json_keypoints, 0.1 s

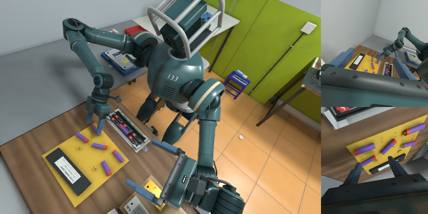R 449 -60 70, 50 23 -83, -4 97 24, 73. L 453 252 306, 28 -95 -16, -96 -29 2, 110. Base. Camera 567 331 715, -52 -34 -78, -70 70 16
{"right": {"points": [388.9, -87.8, 170.5, 451.1, -105.4, 59.2, 447.2, -15.2, 81.6]}, "left": {"points": [419.1, 365.7, 325.0, 390.8, 233.4, 306.6, 515.2, 271.0, 304.5]}, "base": [0.0, 0.0, 0.000]}

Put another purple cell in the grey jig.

{"right": {"points": [413.8, -90.3, 158.1, 488.9, -119.2, 57.7, 468.1, -28.6, 59.0]}, "left": {"points": [419.5, 365.5, 324.5, 391.1, 233.3, 306.2, 515.5, 270.8, 304.0]}, "base": [0.0, -0.1, 0.000]}
